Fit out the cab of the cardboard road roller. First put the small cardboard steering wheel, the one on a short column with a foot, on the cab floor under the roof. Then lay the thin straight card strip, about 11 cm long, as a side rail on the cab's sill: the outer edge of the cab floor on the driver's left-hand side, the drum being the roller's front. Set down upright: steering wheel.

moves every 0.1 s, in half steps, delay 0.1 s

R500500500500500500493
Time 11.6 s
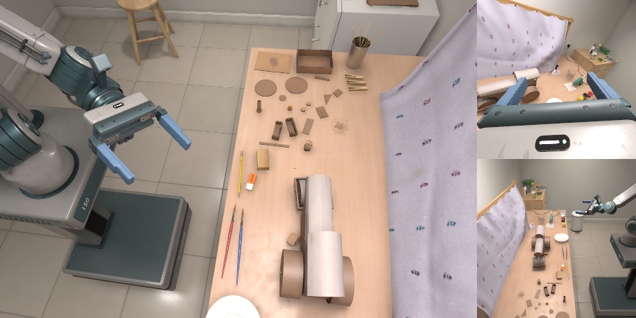C561 R465607304571522432441464427110e354541353

R505506503
R512516511502498501493
R525532520505494503500
R537546531508490503493
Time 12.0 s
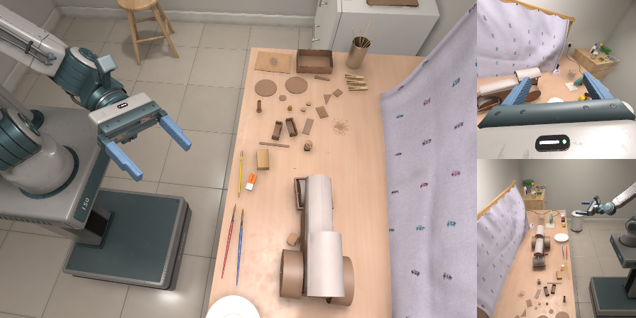C561 R467609305571523433442464426096e356541351

R549560542509488504500
R558570550511486505494
R560576554511486505500
R561576555511486505493
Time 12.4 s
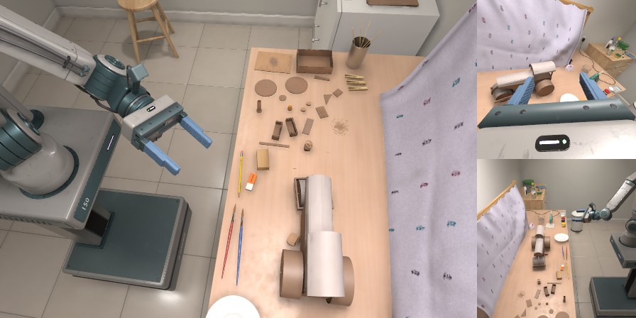C561 R477622314575530441450468420083e372539334

R560576554511486505500
R559576556511486505494
R557576555509486504500
R560576554509486504493
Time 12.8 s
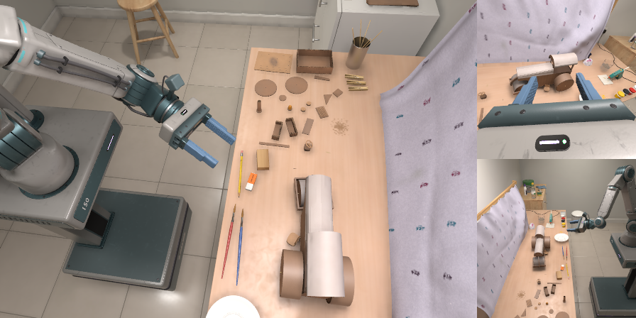C561 R489638326579537451459473413070e398548317

R558576553511486505500
R557576555511486505493e590570480
R556576556509488504500e585570484
R557576555509488504500
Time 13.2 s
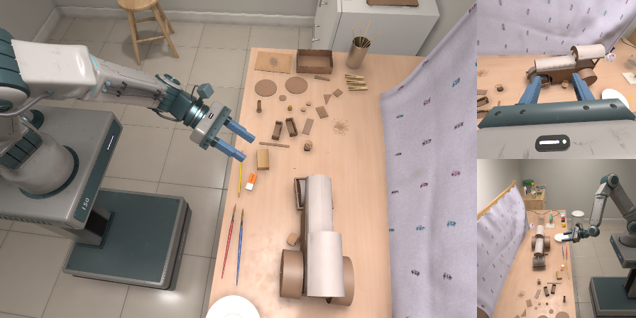C561 R501654337582543461468477408056e418561311

R557576555509486504500
R556574556511486505500
R555576554512486504500
R556576556512488504500
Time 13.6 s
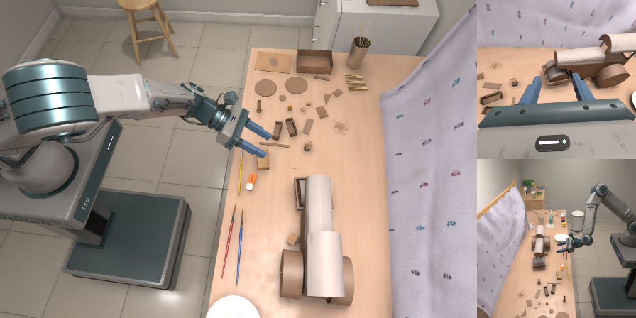C561 R513670349583548472477483404056e434576311

R557576555509488504500
R557574555509486504500
R554574555510486502500
R554574555510486502500
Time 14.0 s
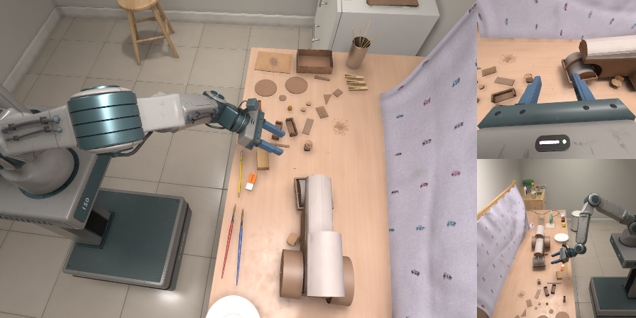C561 R525687360584552483486489402056e445592314

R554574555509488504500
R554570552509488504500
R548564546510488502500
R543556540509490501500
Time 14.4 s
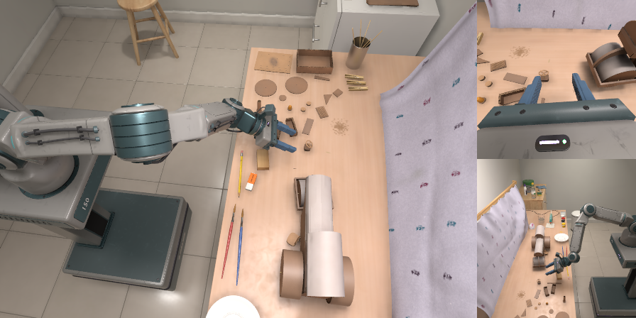C561 R536702372583555493495496400056e452609319

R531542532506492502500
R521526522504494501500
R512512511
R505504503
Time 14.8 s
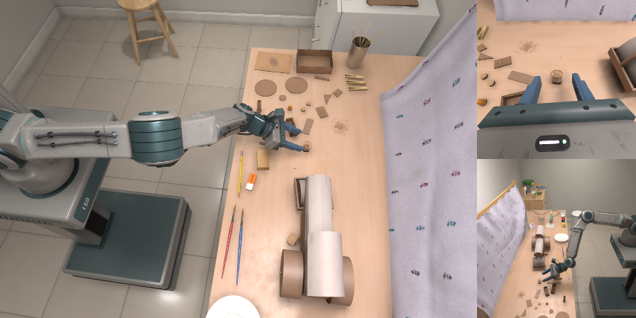C561 R542711378583556499500499400056e455619323

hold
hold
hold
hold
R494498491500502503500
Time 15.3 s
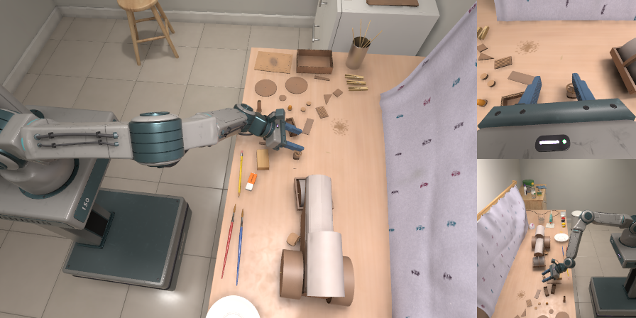C561 R542711378583556500500500400056e455620323

R487498481501506506500
R475500470501512508500
R467504467501516508500
R468506473500514507500
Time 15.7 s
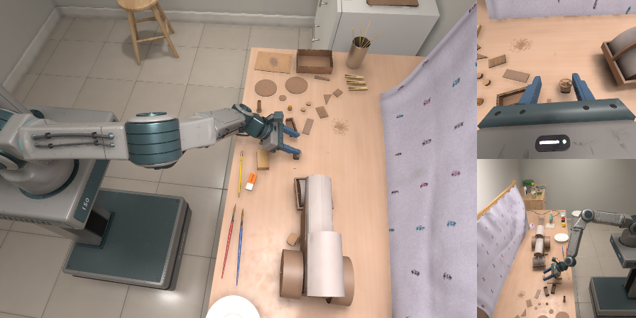C561 R539711374580559495494500400056e455618321

R474506482501510506500
R486504492
hold
R500500500
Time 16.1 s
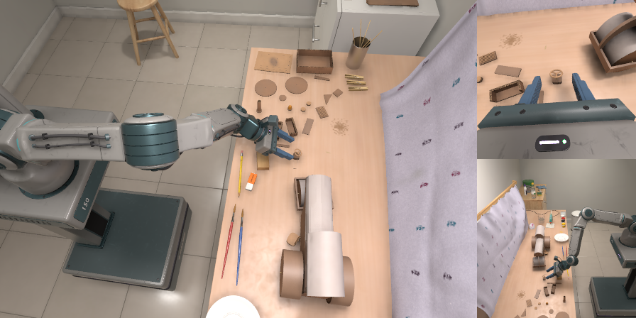C561 R534712370578562491488501401056e454616319

hold
R500502500500500500491
R503508500498500499500
R504518501498500499497
R507530500498500496500
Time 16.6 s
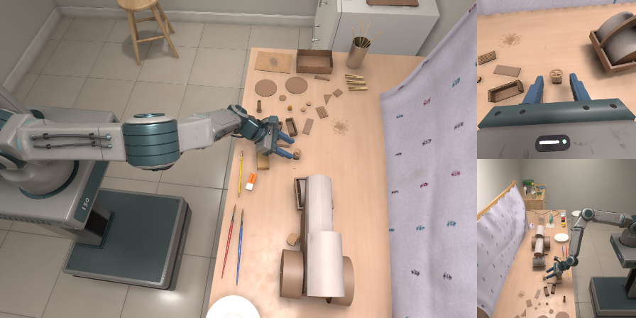C561 R535713370578561491488500401044e454617320

R510538500499500494500
R514534498
R516524499
R514516498
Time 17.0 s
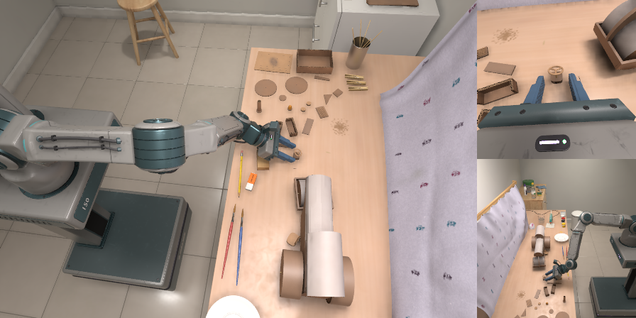C561 R537720370580559490488500401044e455623322

R508512499
hold
R502500501
hold
hold
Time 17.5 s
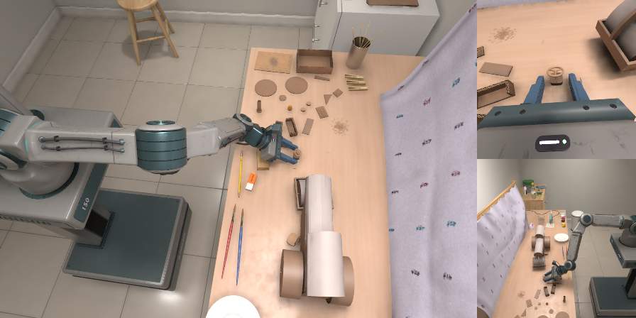C561 R539722370580559490488500401044e456626322

R500500500500500500495
hold
hold
R498498499500500500495
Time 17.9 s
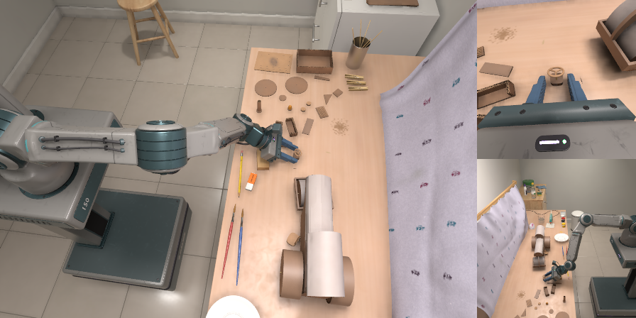C561 R539722370580559490488500401039e456626322

hold
R501500498500500500495
hold
R500500500500500500495
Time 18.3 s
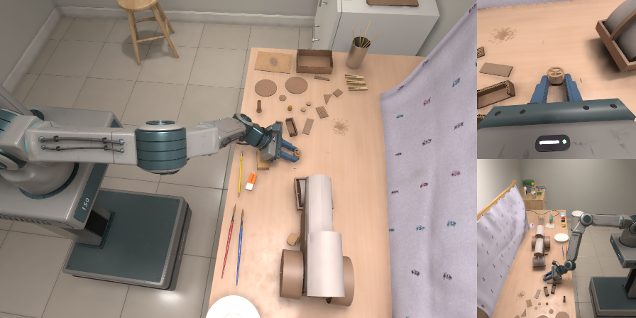C561 R539722370580559490488500401029e456626322

hold
R500498500500500500495
R500500500
hold
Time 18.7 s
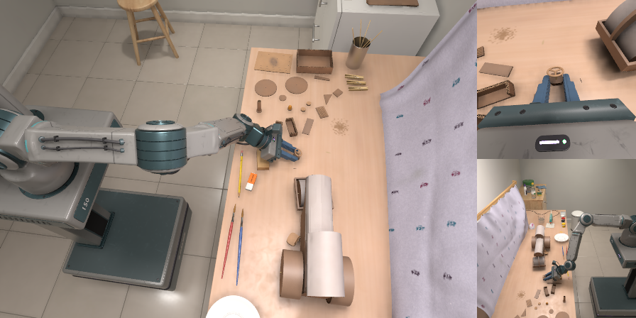C561 R539722370580559490488500401023e456626322

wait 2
R500492500
R501482498500500497500
R504462491500498493500
R504448481499498487500
R497434466498496482500
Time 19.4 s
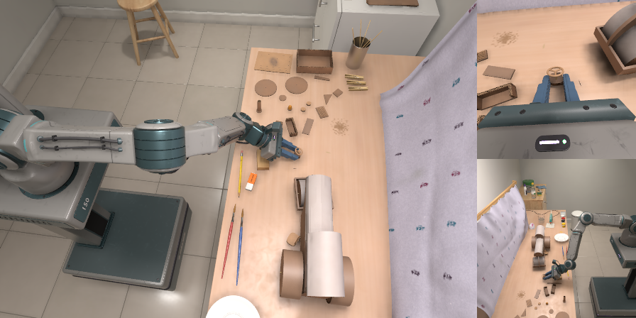C561 R539718370581558491489500401023e455623321

R483432454498494479500
R464440440498494479500
R449456430499496484500
R446470420500500490500
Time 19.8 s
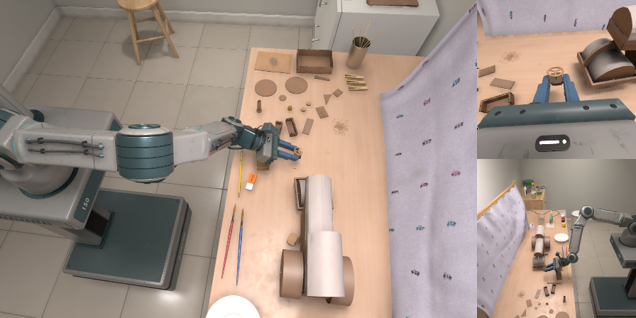C561 R536705360589546493492500400023e452614311

R453480411
R467482401
R480480396499500502500
R489472394
